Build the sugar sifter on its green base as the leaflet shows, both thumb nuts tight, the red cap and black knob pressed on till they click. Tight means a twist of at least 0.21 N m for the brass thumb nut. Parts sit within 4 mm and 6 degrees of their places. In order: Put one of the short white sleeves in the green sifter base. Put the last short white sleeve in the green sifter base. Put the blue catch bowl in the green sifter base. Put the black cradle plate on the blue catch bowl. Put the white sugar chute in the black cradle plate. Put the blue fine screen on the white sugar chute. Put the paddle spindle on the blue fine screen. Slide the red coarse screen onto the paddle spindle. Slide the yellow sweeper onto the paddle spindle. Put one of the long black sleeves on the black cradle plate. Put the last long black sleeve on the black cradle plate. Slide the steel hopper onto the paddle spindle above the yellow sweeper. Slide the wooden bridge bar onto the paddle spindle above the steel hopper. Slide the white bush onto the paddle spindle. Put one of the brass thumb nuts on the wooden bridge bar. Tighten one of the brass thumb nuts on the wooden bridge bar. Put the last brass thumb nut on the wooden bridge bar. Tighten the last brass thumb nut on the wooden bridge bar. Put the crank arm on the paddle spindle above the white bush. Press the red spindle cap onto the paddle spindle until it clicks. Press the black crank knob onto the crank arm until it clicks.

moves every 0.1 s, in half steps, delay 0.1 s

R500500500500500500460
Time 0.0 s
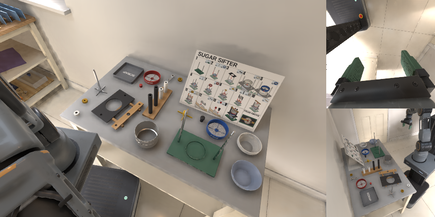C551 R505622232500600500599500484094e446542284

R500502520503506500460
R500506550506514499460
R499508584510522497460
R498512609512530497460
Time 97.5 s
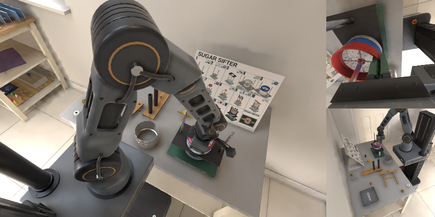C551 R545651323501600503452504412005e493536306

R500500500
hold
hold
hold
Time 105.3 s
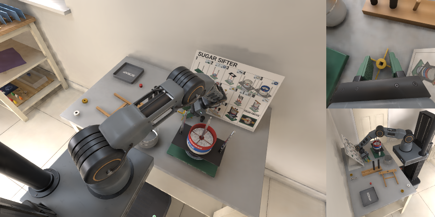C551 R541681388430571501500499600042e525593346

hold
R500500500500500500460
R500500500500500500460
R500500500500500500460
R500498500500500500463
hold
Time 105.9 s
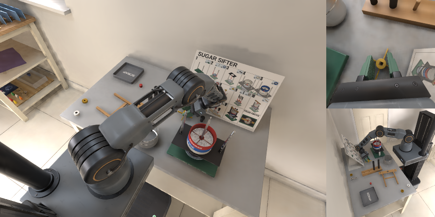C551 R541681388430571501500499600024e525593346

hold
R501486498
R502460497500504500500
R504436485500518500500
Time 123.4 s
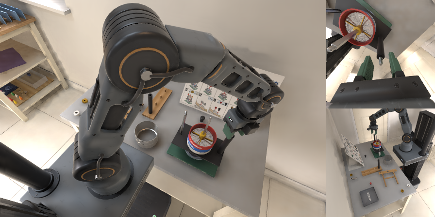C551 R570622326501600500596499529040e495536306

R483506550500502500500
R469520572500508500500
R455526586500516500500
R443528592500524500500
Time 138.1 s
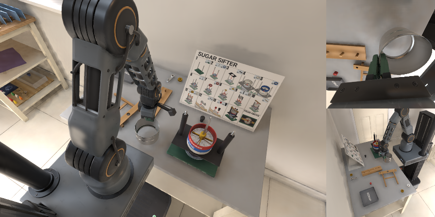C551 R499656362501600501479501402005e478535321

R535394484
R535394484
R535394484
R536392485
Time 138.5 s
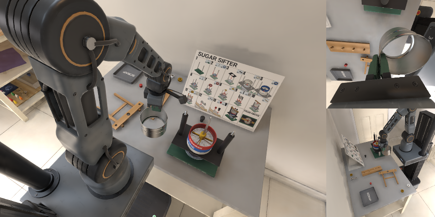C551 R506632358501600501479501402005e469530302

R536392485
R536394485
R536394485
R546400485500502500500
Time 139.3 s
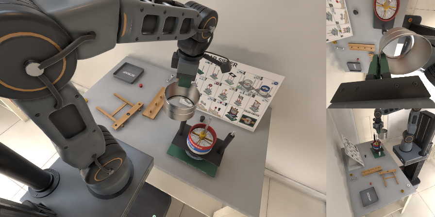C551 R529595351500600501478501402005e464530296

R613510482
R595520486500502500500
R566534489
R538552493
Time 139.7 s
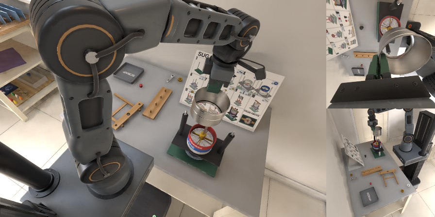C551 R550598347500600501477501403005e478531305

R516572499498500499500
R504586501
R500588500
R498580499
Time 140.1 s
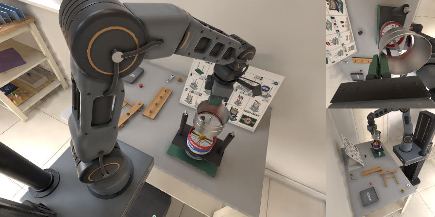C551 R554615347500600500477500403005e484533308

R498566499
R500542500
R500518500
hold
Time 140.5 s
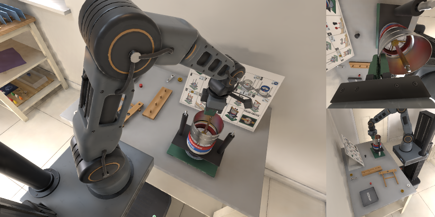C551 R554627347500600500477500403005e489535311

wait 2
R500500500
R500504500
R501508498497500500500
R501508498
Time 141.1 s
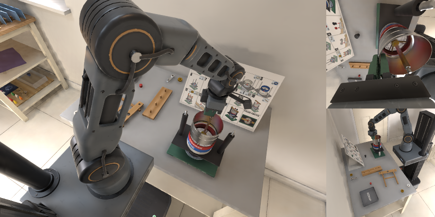C551 R554628347500600500477500403005e490535311

R500508500
R500508500
R502508501
R502508501
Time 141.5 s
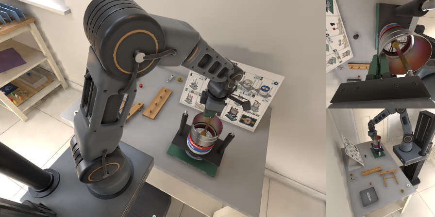C551 R554630347500600499476499403005e491536312

R500508500
R500508500
R501508498
hold
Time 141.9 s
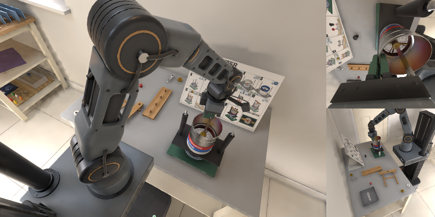C551 R554632347500600499476499403005e492536312

R500500500
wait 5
R501500498500500500540
R501500498500500500540
R500500500500500500540
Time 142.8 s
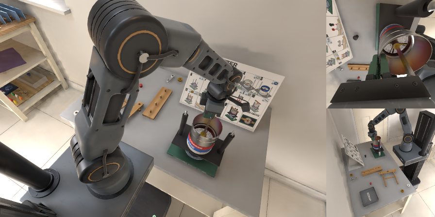C551 R554632347501600499477499403005e492536312

R500500500500500500540
R500500500500500500535
hold
hold
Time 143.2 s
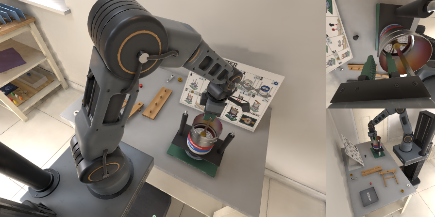C551 R554632347501600499477500403033e492536312

hold
hold
hold
R499490502
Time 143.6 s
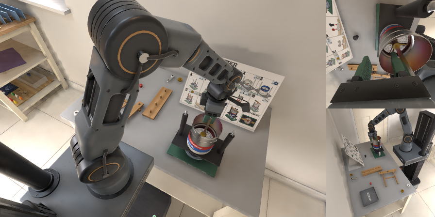C551 R554632347501600499477499403050e492536312

R495468506500498500500
R484462521500490500500
R465476546500480500500
R444498565500470500500
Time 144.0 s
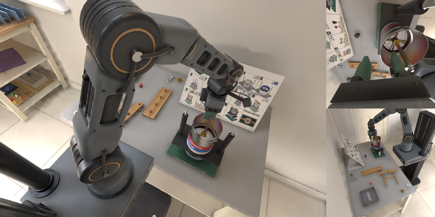C551 R552626349501600499480500402050e489535311

R425520566500464500500
R412536557500462500500
R404550541502464501500
R402558531502464501500
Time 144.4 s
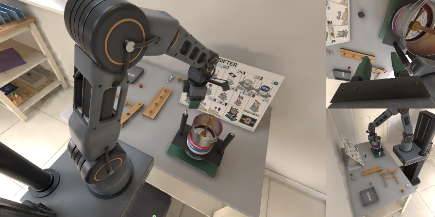C551 R534631364501600499509499400050e483534315

R401560528502464501500
R401560528502466501500
R400562527500464500500
R402560527500464500500
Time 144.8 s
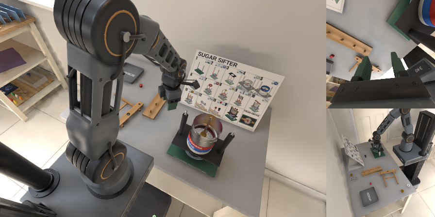C551 R512645371501600500536500407050e480535321

R402560527500464503500
R401560528500466503500
R401562528502466501500
R402562527502464501500
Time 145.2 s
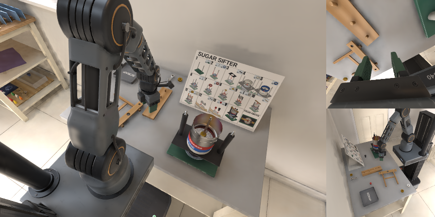C551 R493656376501600500557499418050e477538329

R405560526502466501500
R416552525502470501500
R436538519500476503500
R459524512500486503500
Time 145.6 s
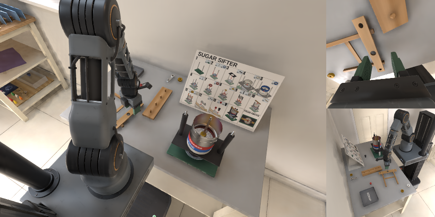C551 R473669382501600501576499435050e469544342

R482512504
hold
R501500498500500500500
hold
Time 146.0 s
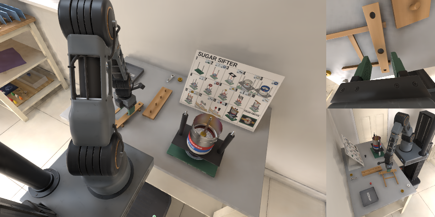C551 R467672384500600501580500440050e466547346

hold
R502526501
R502552501500498500500
R502556501
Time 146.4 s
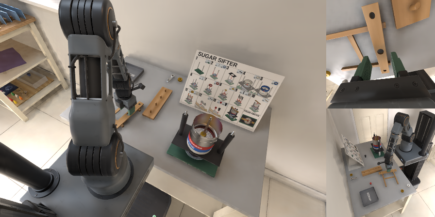C551 R467674384500600501580500440050e467548347

R500546500
R500526500
hold
hold
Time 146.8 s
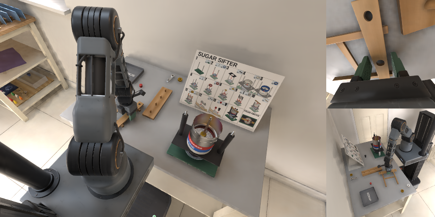C551 R467684384500600500580500440050e467555355

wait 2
R500500500500500500460
R500500500500500500460
R500500500500500500460
hold
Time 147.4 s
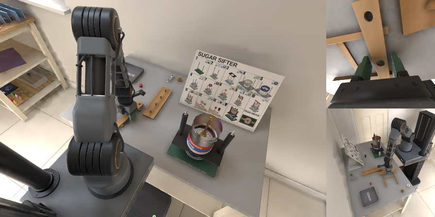C551 R467684384500600501580500440050e467555355

R500500500500500500460
R500500500500500500463
hold
hold
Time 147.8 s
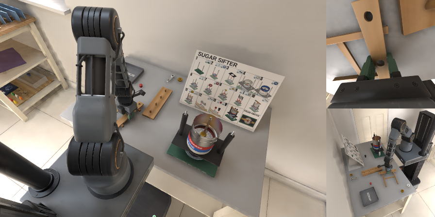C551 R467684384500600501580500440031e467555355

R501486498500502500500
R504460495500506500500
R513438482500518500500
R526424465500540500500
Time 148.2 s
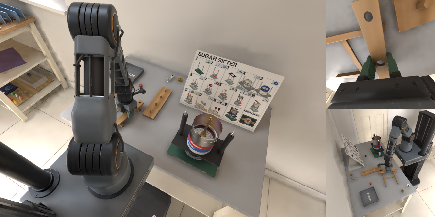C551 R468678383500600501578500437031e467552352

R536418449500556500500
R539418444500560500500
R541418446499562502500
R541416446497562500500
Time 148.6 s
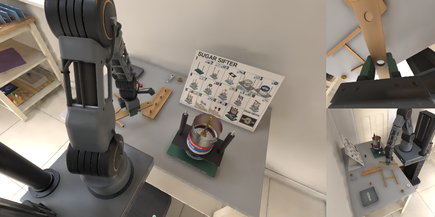C551 R477658370500600501540501408031e470536326

R540416443498562499500
R542418444498562499500
R545420446498558499500
R552424447498556499500
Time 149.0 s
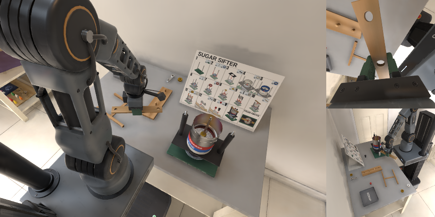C551 R485642359500600501500501400031e469531307

R560428447500550500500
R569434452500542500500
R579442454497536500500
R587452458496528499500
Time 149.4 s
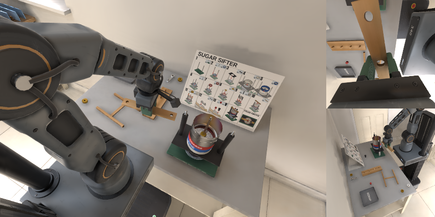C551 R499626348500600502465502406031e460531288

R594460461498520499500
R598470466498510499500
R600478470498504499500
R602482471
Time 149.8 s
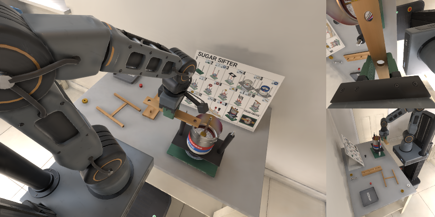C551 R522618339500600501453500412031e461530294

R592484474
R572488481
R543494490
R518498496
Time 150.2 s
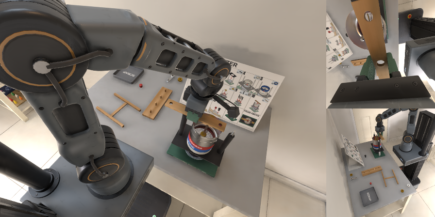C551 R537615335500600500453500412031e468530298

hold
hold
R530502503
R558504503498502499500
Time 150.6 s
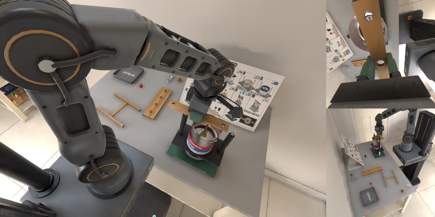C551 R539615334500600500453500412031e469530299

R560510503
R546516502
R524526501
R508532499
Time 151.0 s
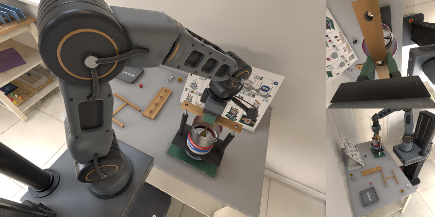C551 R550619335500600499452500412031e481532304

R500520500
hold
R500500500
hold
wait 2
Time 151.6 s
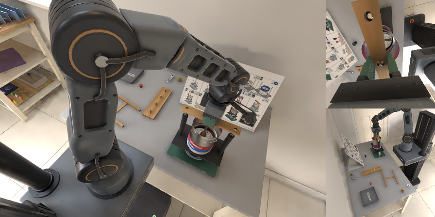C551 R551621335501600500452500412031e482532305

hold
R500504500
R500510500
R500512500
R500512500
R500510500
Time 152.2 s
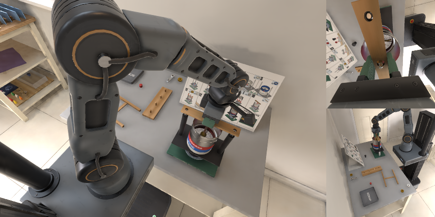C551 R551623335501600499452500412031e483532305

R500510500
R498510499
R498512499
R500512500
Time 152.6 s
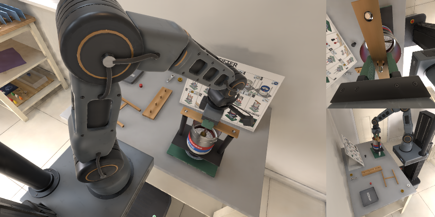C551 R550626335501600500452500412031e484533306

R502512501
R500510500
R500510500
R500510500
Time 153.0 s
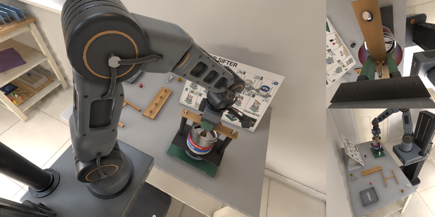C551 R551628335501600499452500412031e485533306

R500510500
R500500500
hold
hold
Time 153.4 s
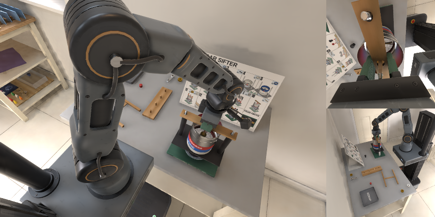C551 R551629335501600500452500412031e486533306

hold
hold
hold
R500500500500500500515
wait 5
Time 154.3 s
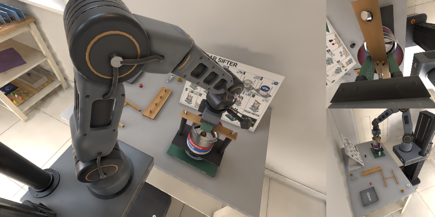C551 R551629335501600500452500412044e486533306

hold
R500480500
R500454500
R494440501
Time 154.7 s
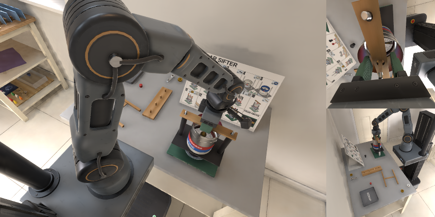C551 R551628335501600500452500412046e485533306

R486442505
R459460514
R424486525
R400502533
